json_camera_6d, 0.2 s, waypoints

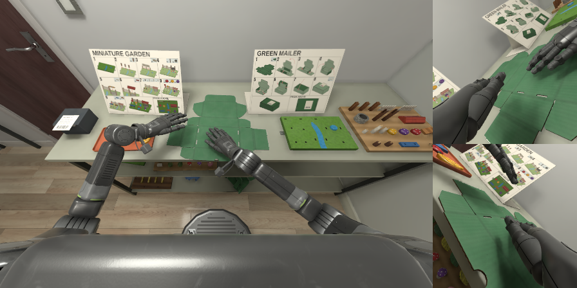R 9 29 697, -19 25 95, -49 -86 13, 28, tips 55 104 74, 26 141 100, 4 153 102, -18 145 97, -39 121 88. L -196 -37 660, 24 34 91, -61 78 -14, 28, tips 56 -104 75, 26 -140 101, 5 -153 102, -18 -145 97, -40 -123 85. Base. Head 0 55. Camera 1382, 0 -55 -84
{"right": {"position": [0.009, 0.029, 0.697], "rotation": [-0.852, 0.439, -0.286, -0.489, -0.862, 0.132], "gripper": 0.028, "thumb": [0.055, 0.104, 0.074], "index": [0.026, 0.141, 0.100], "middle": [0.004, 0.153, 0.102], "ring": [-0.018, 0.145, 0.097], "little": [-0.039, 0.121, 0.088]}, "left": {"position": [-0.196, -0.037, 0.660], "rotation": [0.758, 0.516, -0.400, -0.606, 0.784, -0.135], "gripper": 0.028, "thumb": [0.056, -0.104, 0.075], "index": [0.026, -0.140, 0.101], "middle": [0.005, -0.153, 0.102], "ring": [-0.018, -0.145, 0.097], "little": [-0.040, -0.123, 0.085]}, "base": [0.000, 0.000, 0.000], "head": [-0.001, 0.960]}

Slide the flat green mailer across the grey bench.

{"right": {"position": [0.009, 0.029, 0.697], "rotation": [-0.852, 0.440, -0.286, -0.489, -0.862, 0.133], "gripper": 0.028, "thumb": [0.055, 0.104, 0.074], "index": [0.027, 0.143, 0.097], "middle": [0.004, 0.153, 0.102], "ring": [-0.018, 0.144, 0.098], "little": [-0.040, 0.123, 0.085]}, "left": {"position": [-0.203, -0.008, 0.683], "rotation": [0.770, 0.520, -0.371, -0.597, 0.792, -0.128], "gripper": 0.028, "thumb": [0.056, -0.104, 0.074], "index": [0.027, -0.143, 0.097], "middle": [0.005, -0.153, 0.102], "ring": [-0.018, -0.144, 0.098], "little": [-0.040, -0.123, 0.086]}, "base": [0.000, 0.000, 0.000], "head": [0.000, 0.959]}
